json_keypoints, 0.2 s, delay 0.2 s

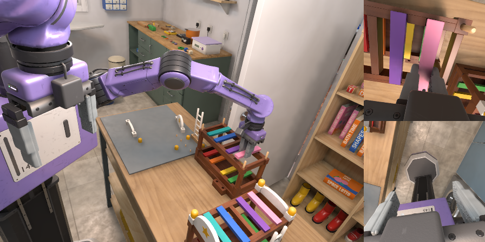R 348 -90 544, 0 0 -100, 0 -100 0, 94. L 553 508 207, 0 0 -100, 87 -49 0, 21. Base. Camera 644 -273 793, -37 76 -54, 87 49 10
{"right": {"points": [348.0, -89.8, 664.1, 348.1, -32.8, 544.1, 348.0, -146.8, 544.1]}, "left": {"points": [553.6, 508.5, 327.1, 571.3, 498.2, 207.1, 535.7, 518.0, 207.0]}, "base": [0.0, 0.0, 0.000]}

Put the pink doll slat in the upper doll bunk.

{"right": {"points": [347.7, -89.8, 664.1, 347.8, -32.8, 544.1, 347.7, -146.8, 544.1]}, "left": {"points": [553.0, 508.2, 321.5, 567.2, 500.6, 201.5, 539.4, 516.1, 201.4]}, "base": [-0.1, 0.0, 0.000]}
